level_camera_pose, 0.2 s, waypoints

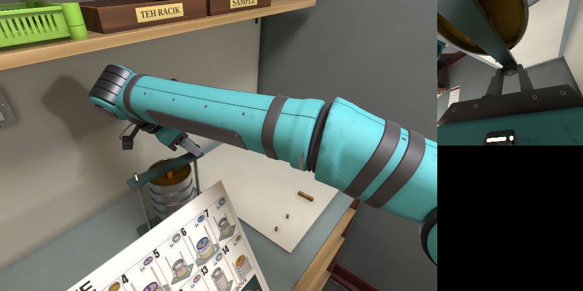R -76 354 521, 54 79 30, -48 0 87, 30. Base. Camera 1407, -2 56 83, 100 3 0
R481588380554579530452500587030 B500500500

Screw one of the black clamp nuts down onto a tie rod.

R481589380554579529452500588021
